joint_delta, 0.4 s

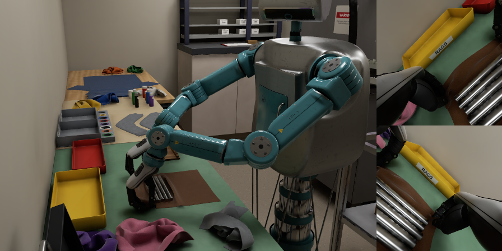R joints 62 24 -77 83 24 -65 67, 585 -104 15, 5 0 -100, 100 -1 5, 0, tips 16 43 123, 23 54 125, 4 51 123. L joints 55 7 -42 63 23 -80 33, 590 105 18, -26 0 -97, -97 1 26, 9, tips 15 -35 124, 22 -58 125, 4 -59 125. Torso joints 339. Base. Camera 749 1102 589, -27 -91 -31, -96 28 0

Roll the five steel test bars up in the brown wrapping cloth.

R500500500499500501500500t502521491i497484493m500494498 L497503499505495509503513t500507500i500492500m500492500
